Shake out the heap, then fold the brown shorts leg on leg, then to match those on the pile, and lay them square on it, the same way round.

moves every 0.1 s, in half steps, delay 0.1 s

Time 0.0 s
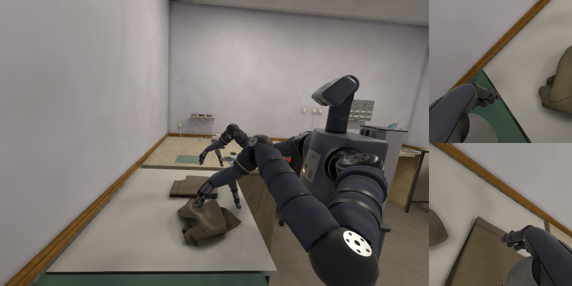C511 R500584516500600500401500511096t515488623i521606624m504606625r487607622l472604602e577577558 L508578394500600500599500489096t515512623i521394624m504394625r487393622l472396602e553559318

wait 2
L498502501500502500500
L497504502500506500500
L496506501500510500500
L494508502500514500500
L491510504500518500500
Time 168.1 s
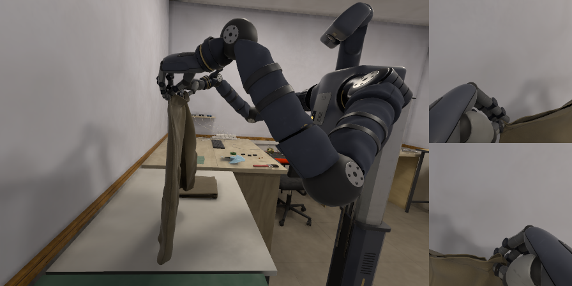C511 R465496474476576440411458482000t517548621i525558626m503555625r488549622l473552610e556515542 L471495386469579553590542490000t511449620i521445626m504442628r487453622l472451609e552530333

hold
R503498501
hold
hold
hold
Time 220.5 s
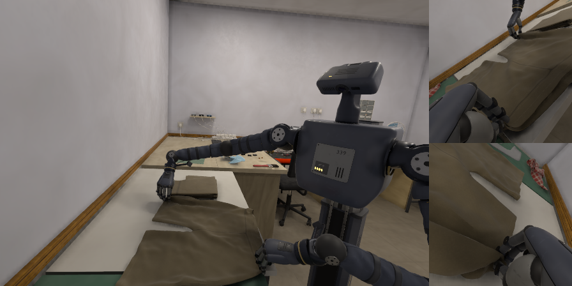C511 R446624490500600500489500401000t518550619i524561625m504559625r487554622l473556609e522561521 L549627390479593530589531466000t511449620i521444626m504441628r487453622l472451609e654607343

R498470487
R498474482504500499500
R497476478509500499500
R498480472511500498500
R499482470511500498500
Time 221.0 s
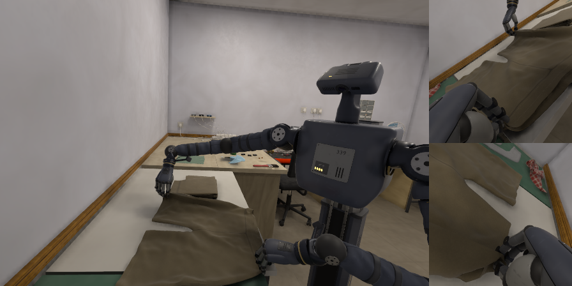C511 R446617485501600505489505401000t518550619i524561625m504558625r487554622l473556609e521558521 L549627390479593530589531466000t511449620i521444626m504441628r487453622l472451609e654607343

R501488473509500499500
R501492480507500500500
R500496490
hold
hold
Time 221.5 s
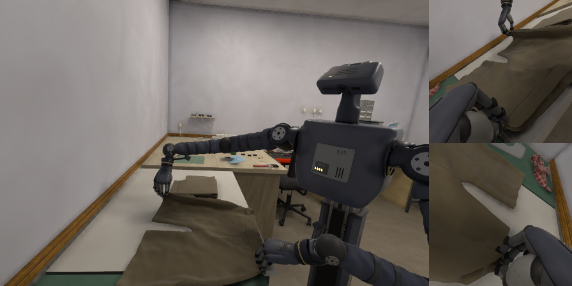C511 R446616480501599511489511401000t518550619i524561625m504558625r487554622l473556609e519558520 L549627390479593530589531466000t511449620i521444626m504441628r487453622l472451609e654607343

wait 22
R499500496502500499500
R499502491506500498500
R499502484511500498500
R498502479514500500500
R498504475517502500500
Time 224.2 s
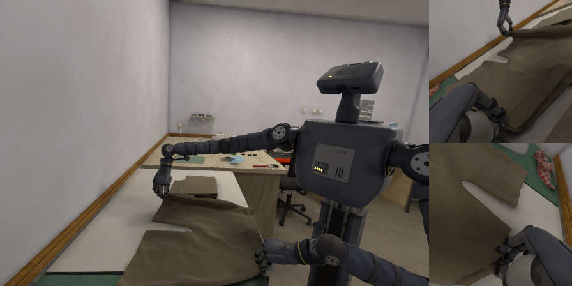C511 R445616478502598518489518402000t518550619i524561625m504558625r487554622l473556609e518559518 L549627390479593530589531466000t511449620i521444626m504441628r487453622l472451609e654607343

R496506473518500498500
R496506473519500497500
R496508473521500498500
R496508473519500499500
R496510473518500498500
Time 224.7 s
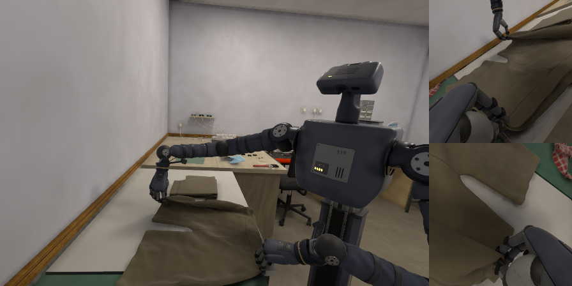C511 R445618471504594535490535407000t518550619i524561625m504558625r487554622l473555609e513561510 L549627390479593530589531466000t511449620i521444626m504441628r487453622l472451609e654607343

R499512474518500498500
R499514474519500499500
R498516475519500499500
R497514478516500499500
R498510482512500499500
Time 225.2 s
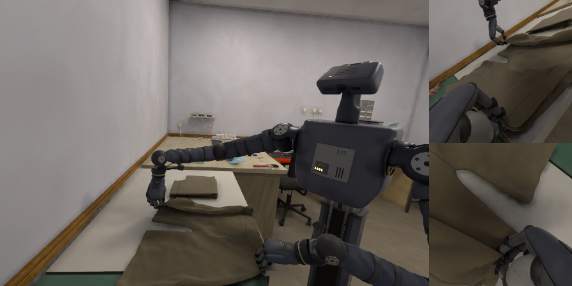C511 R444621465505587550490550414000t518550619i524561625m504558625r487554622l473555609e509564500 L549627390479593530589531466000t511449620i521444626m504441628r487453622l472451609e654607343

R499506488507500500500
R499504496
hold
hold
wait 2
R500498500502500499500
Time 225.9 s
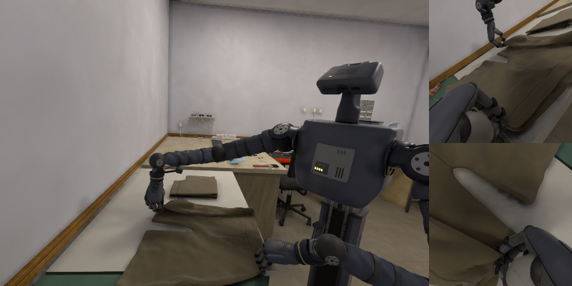C511 R444622464506585553490553416000t518550619i524561625m504558625r487554622l473556609e508564498 L549627390479593530589531466000t511449620i521444626m504441628r487453622l472451609e654607343

hold
hold
hold
Rt501517491i496482493m500493496r500501500l499501500
Rt499501499i497493497m500500498r500507500l499508501
Rt498481504i498505499m500509500r500511500l499510501
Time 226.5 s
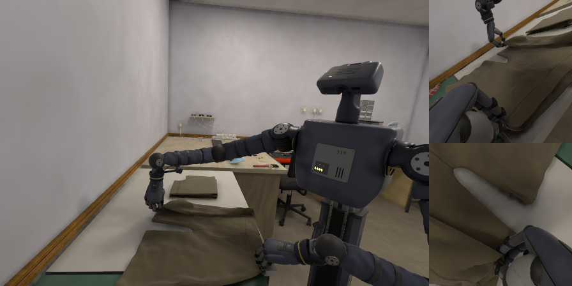C511 R444622464506585553491553416000t516550619i521561626m504558625r487556622l472557609e508564497 L549627390479593530589531466000t511449620i521444626m504441628r487453622l472451609e654607343

Rt499474505i500509500m500512501r500515500l500513500
Rt499472504i500510500m500511500r500510500l501508500
Rt499485502i500506501m500505500r500506500l501507499
Rt500495500
Rt500501500
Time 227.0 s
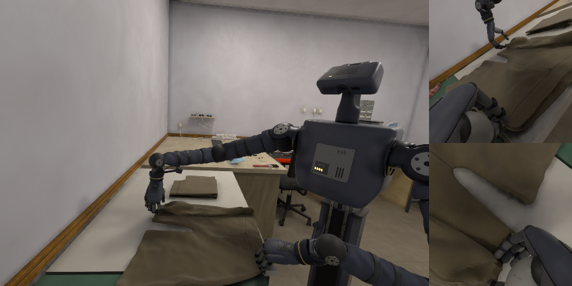C511 R444622464506585553491553416034t515522624i521570626m504571625r487570622l473571609e508564497 L549627390479593530589531466000t511449620i521444626m504441628r487453622l472451609e654607343

hold
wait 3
R501496497r500501500l500501500
R500490493t500497500i500502500m500502500r500503500l500503500
R499480484
R498472479t500496500i500504500m500504500r500504500l500504500
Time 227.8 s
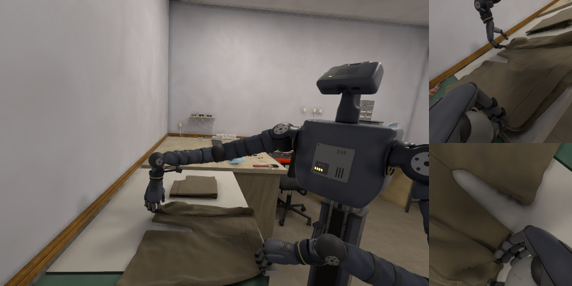C511 R444619462506585553491553416036t515521624i521572626m504572625r487573622l473575609e508564496 L549627390479593530589531466000t511449620i521444626m504441628r487453622l472451609e654607343

R498470482497500499500t500497500m500504500l500503500
R499472488496500501500t500497500i500503500r500503500l500503500
R501478497489502502500
R501484504481504503500
R501488509475504502500i500501500
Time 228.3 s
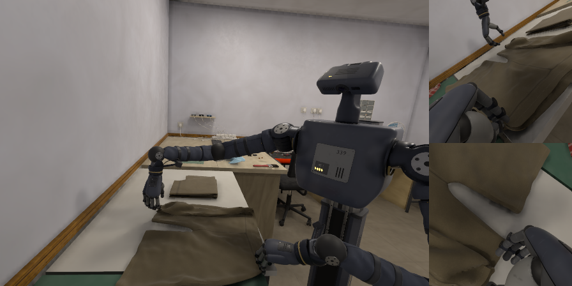C511 R443614460505589546489546412042t515518624i521575626m504576625r487576622l473578609e508562499 L549627390479593530589531466000t511449620i521444626m504441628r487453622l472451609e654607343

R502488513475504502500t500499500m500501500r500501500l500501500
R501490516476504504500
R502490521476504504500t500499500i500501500l500501500
R504492524476504504500e521490546
R506494530476504504500t500499500i500501500m500501500r500501500l500501500e524486549
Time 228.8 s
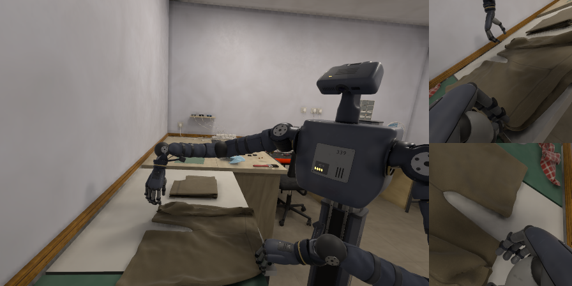C511 R444611464503597524484524404044t515517624i521576626m504577625r487577622l473579609e513561510 L549627390479593530589531466000t511449620i521444626m504441628r487453622l472451609e654607343

R505494535476504504500e525484548
R505494540475504502500t500499500i500501500
R505496543478504503500
R505498540482502502500
R503500529488502501500
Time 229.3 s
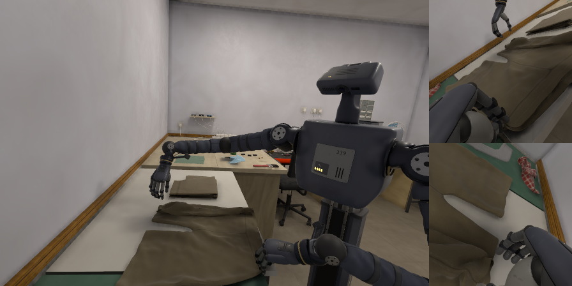C511 R445610473500600504481504402046t515516624i521577626m504577625r487578622l473580609e520557522 L549627390479593530589531466000t511449620i521444626m504441628r487453622l472451609e654607343

R502500518493502500500
R501500509
R501500502498500501500
hold
R500500500
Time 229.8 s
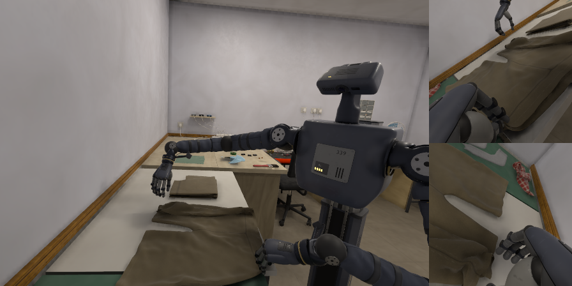C511 R445610475500600500480500402046t515516624i521577626m504577625r487578622l473580609e521556523 L549627390479593530589531466000t511449620i521444626m504441628r487453622l472451609e654607343

R500500500
R506504498502498499500
R511506495t500499500l500501500
R517512493500496500500
R523518491500492500500
R524522493500492500500
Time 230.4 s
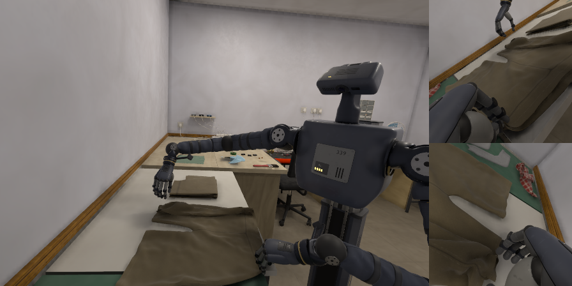C511 R449613474500600500484500401047t515516624i521577626m504577625r487578622l473580609e523556525 L549627390479593530589531466000t511449620i521444626m504441628r487453622l472451609e654607343

R518524495500492500500i500501500m500501500r500501500
R512526497500494500500
R508528497500494500500
R503528498
R502530499
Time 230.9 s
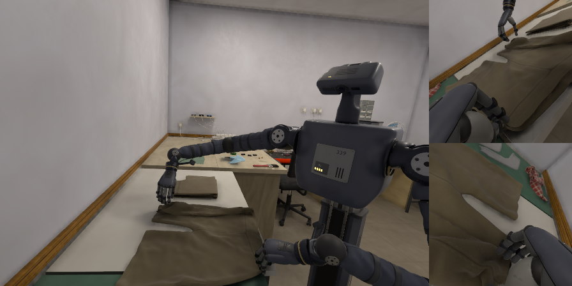C511 R452620473500600500489500401048t515516624i521578626m504578625r487579622l473580609e524559524 L549627390479593530589531466000t511449620i521444626m504441628r487453622l472451609e654607343

R500530500
R503530501
R500524500
R500516500
R500506500
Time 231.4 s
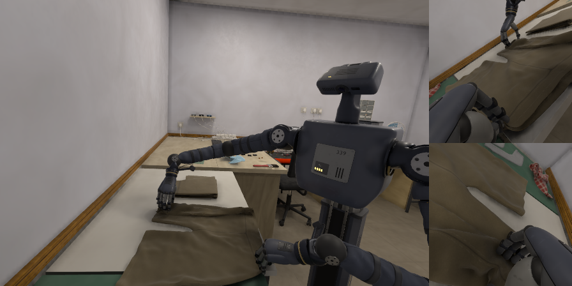C511 R452627473500600500489500401048t515516624i521578626m504578625r487579622l473580609e524563523 L549627390479593530589531466000t511449620i521444626m504441628r487453622l472451609e654607343

hold
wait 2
Rt501506500i500496500m500499500r501494500l500494500
Rt502520497i499489498m500495499
Rt503533491i499482496m501491498
Rt503531490i499482496m501489498r500495500l500496500
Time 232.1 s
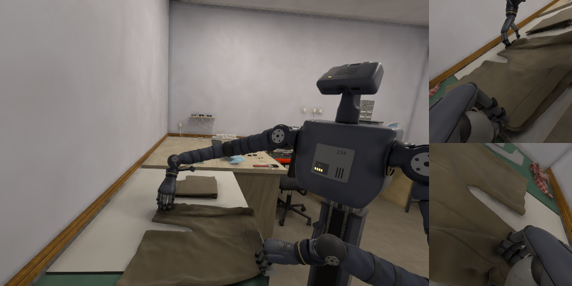C511 R452627473500600500489500401032t516526623i521572625m504576625r488574622l473575609e524563523 L549627390479593530589531466000t511449620i521444626m504441628r487453622l472451609e654607343

Rt502522492i500486497m500490498r500494500l500494500
Rt500506499i500492499m500493500r500493500l500493500
Rt499502501r500493500l500493500
Rt499498502i500495499r500494500l500494500
Rt500504499i500492498m500496499r500495500l500495500
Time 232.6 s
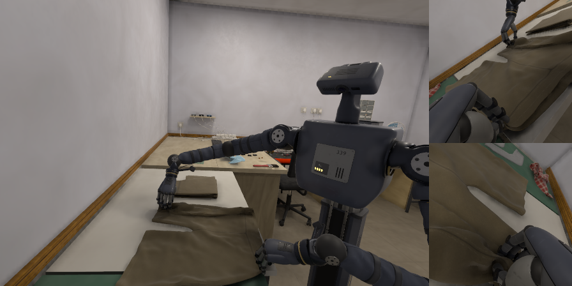C511 R452627473500600500489500401004t517544619i521562624m504564624r488565622l472567609e524563523 L549627390479593530589531466000t511449620i521444626m504441628r487453622l472451609e654607343

Rt500503499i500493499m500497500r500496500l500496500
Rt501513495i500489497m500494499
Rt502519491i499485495m500493498r500498500l500498500
Rt502521490i499484494m500492498r500498500l500498500
Rr500497500l500497500
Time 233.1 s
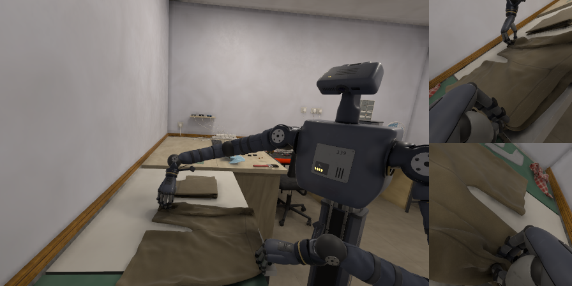C511 R452627473500600500489500401001t517544620i521560624m504561624r488560622l472562609e524563523 L549627390479593530589531466000t511449620i521444626m504441628r487453622l472451609e654607343

Rt502521489i500482493m500492497
R500502500t502522489m500491497r500497500l500497500
Rt502522488i499481493
Rt502523488
Ri498480493m501491497r500498500l500498500
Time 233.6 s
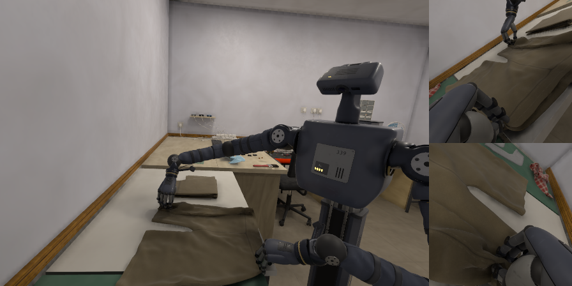C511 R452627473500600500489500401000t517545621i521560625m503559624r488556622l472558609e524563523 L549627390479593530589531466000t511449620i521444626m504441628r487453622l472451609e654607343

Ri500480492
Rt503524487i500479492m501491496
Rt502525487m501491496r500499500l500499500
Rm501491496l500499500
Rr500499500
Rt502525487i497478491m501490496l500499500
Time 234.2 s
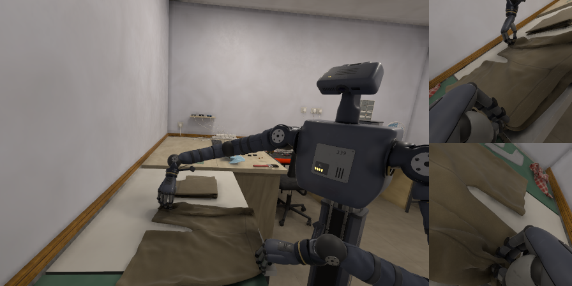C511 R452627473500600500489500401000t518545621i522560626m504558625r488553622l472555609e524563523 L549627390479593530589531466000t511449620i521444626m504441628r487453622l472451609e654607343

Rr500499500
R500498500
R498494501497502499500t503525486l500499500
R498488504
R498478508497504499500r500499500
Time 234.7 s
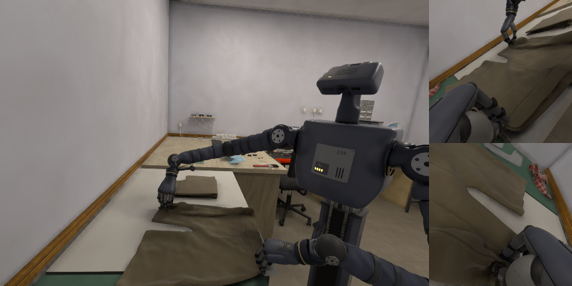C511 R452626474500600499488499401000t517545621i515560626m504556624r488552622l472554609e524562523 L549627390479593530589531466000t511449620i521444626m504441628r487453622l472451609e654607343

R498470511496504501500
R497468514494506502500
R495470518494506502500
R495476518496506501500i504477491e505474514
R496484519494506502500
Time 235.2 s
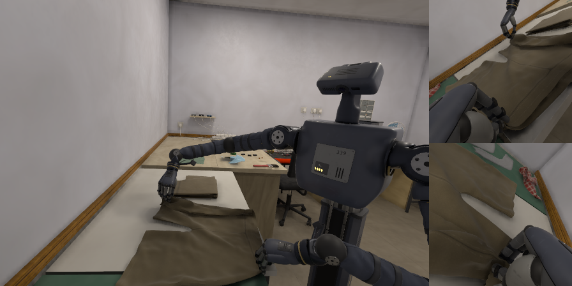C511 R451618477499600494483494402000t517545621i516560626m504556624r488551622l472554609e526556527 L549627390479593530589531466000t511449620i521444626m504441628r487453622l472451609e654607343

R496494522494506502500
R495498525494508502500t502526486
R495500525491508501500
R495500528491508501500m500492497
R494500531492508503500i503476490m500491496l500499500
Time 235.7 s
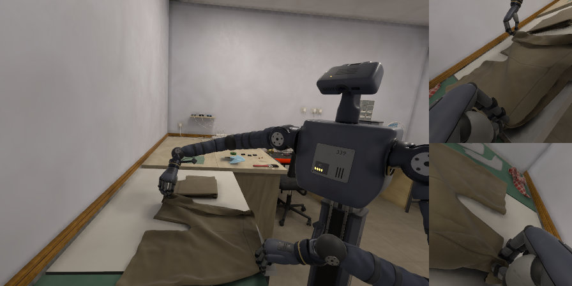C511 R450617484497599487476486404000t518546621i517561626m504555624r488551622l472554609e528555530 L549627390479593530589531466000t511449620i521444626m504441628r487453622l472451609e654607343

R494500533492510503500
R495500535492510503500t502526485m501492496r500499500
R495500535492508503500
R494500538494508502500
R493500536494508502500
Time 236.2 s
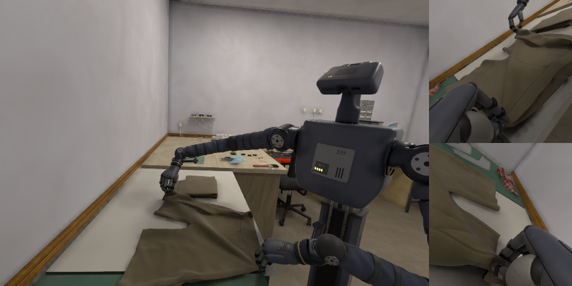C511 R448617493493598480469479407000t518546621i516561626m503554624r488551622l472553609e531557532 L549627390479593530589531466000t511449620i521444626m504441628r487453622l472451609e654607343

R495500532494506502500i504475490e504502502
R497498524497504502500
R496498515
R496498508500502500500l500499500
Rt499525486i499473489r500499500
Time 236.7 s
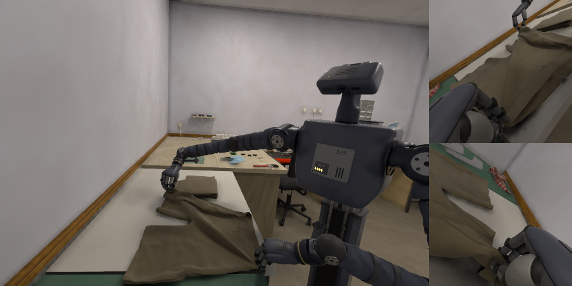C511 R447617498492597477466476409000t521548621i521562627m504549622r488550622l472553609e532558532 L549627390479593530589531466000t510449620i521444626m504440628r487453622l472451609e654607343

hold
hold
hold
hold
R501506494503498501500
R504514488504498499500
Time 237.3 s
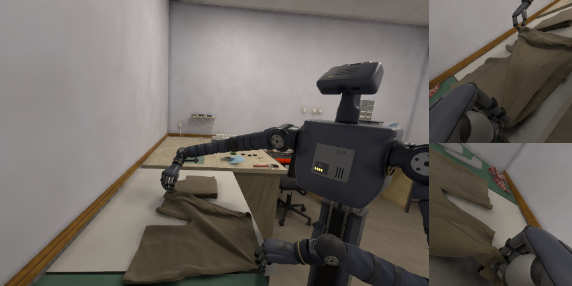C511 R448618497492597478466476409000t521549621i519563627m504549622r488550622l472552609e532558532 L549627390479593530589531466000t510449620i521444626m504440628r487453622l472451609e654607343

R505520482506498498500
R505522479508496497500
R505520482508496497500
R504518485506496498500
R503510491
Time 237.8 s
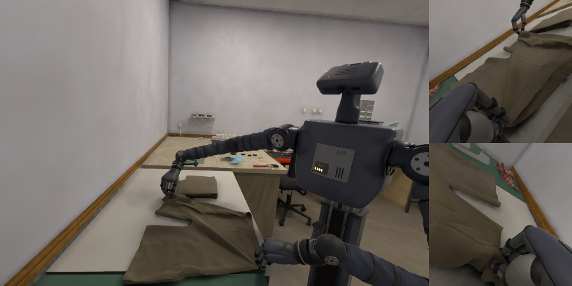C511 R449624493495598483469482407000t520549621i519563627m504549622r488550622l472552609e531559531 L549627390479593530589531466000t510449620i521444626m504441628r487453622l472451609e654607343

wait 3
Ri501473489
Rt498513493i501481493m500503501r499506501l499505501
Rt496491501i502497497m500514503r499511500l499513501
Rt495474503i502509498m500522503r500521500l500520500
Rt494471503i502511498m500520502l501515500
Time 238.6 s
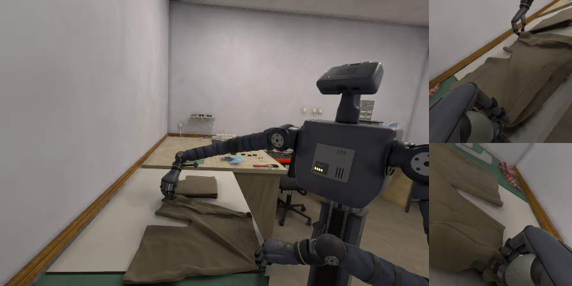C511 R449624493495598483469482407000t520545621i520562626m504557624r487557622l471560610e531559531 L549627390479593530589531466000t510449620i521444626m504441628r487453622l472451609e654607343

Rt496477502i501512500m500513501
Rt499491500i500505500m500505500r500505500l501505499
Rt500499500m500501500
Ri500499500
hold
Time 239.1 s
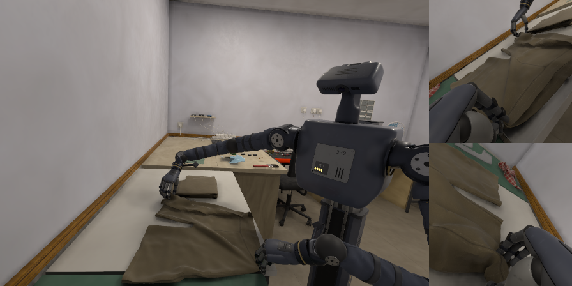C511 R449624493495598483469482407038t515520624i521573625m504573625r488573622l473574609e531559531 L549627390479593530589531466000t510449620i521444626m504441628r487453622l472451609e654607343

hold
R500492500i500501500m500501500r500501500l500501500
R501480502t500497500i500503500m500503500r500504500l500504500
R502462503
R502448503t500495500i500504500m500504500r500504500l500505500
R502444506502502499500e507458517
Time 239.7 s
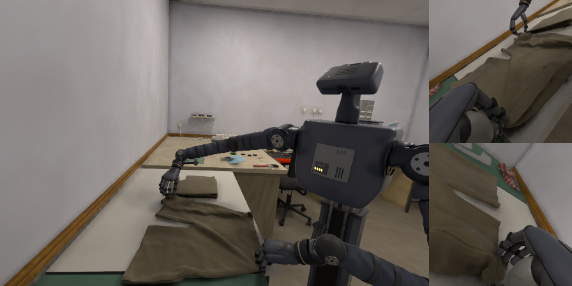C511 R449618493494598483469482407042t515519624i521575625m504575625r488576622l473578609e532555533 L549627390479593530589531466000t510449620i521444626m504441628r487453622l472451609e654607343

R503448505502506499500r500502500
R511452502502510499500
R522456504503512498500
R532456505503514498500
R541458504503516498500
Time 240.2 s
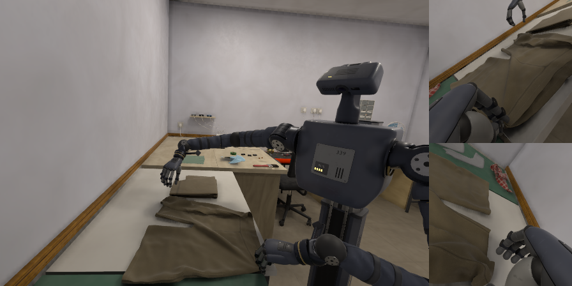C511 R452605495494599486462485409047t515516624i521577625m504578625r487578622l472580609e540553539 L549627390479593530589531466000t510449620i521444626m504441628r487453622l472451609e654607343

R553462503503516498500e561532522
R563464501503514498500e564538517
R571468498503514498500e570546511
R577474499505516497500e572546507
R579482499505514497500e569552499
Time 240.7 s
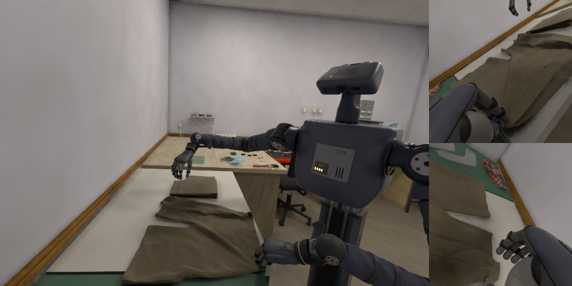C511 R469595495494599490448488415047t515516624i521577625m504578625r487578622l472580609e558564543 L549627390479593530589531466000t510449620i521444626m504441628r487453622l472451609e654607343

R575486497503512498500e564544495
R555492496502508499500
R535498498501504497500
R516500499501502497500
hold
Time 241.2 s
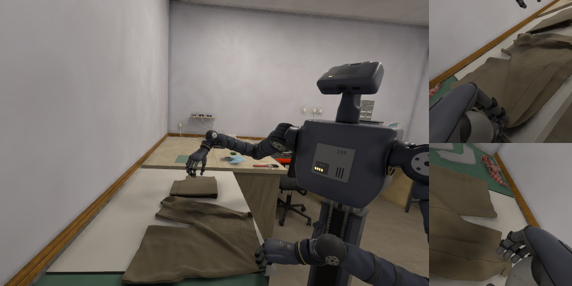C511 R484593495495600493441491420047t515516624i521577625m504578625r487578622l472580609e570570542 L549627390479593530589531466000t510449620i521444626m504441628r487453622l472451609e654607343

R500500500
hold
hold
R499500498 L502500499
R498500497 L502500496 B500500498
R498500494500498500500 B500500495
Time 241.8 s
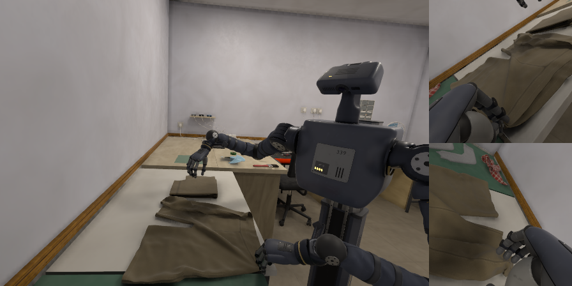C511 R484593495495600493441492420047t515516624i521577625m504578625r487578622l472580609e570570543 L549627390479593530589531466000t510449620i521444626m504441628r487453622l472451609e654607343

R498500494 L502500496500498500500 B500500493
R497500492 L502500496 B500500491
R495500489500498500500 L504500495500498500500 B500500490
R494498485500496500500 L504500492500496500500 B500500488
R492500481500496500500 L507500488500496500500 B500500487
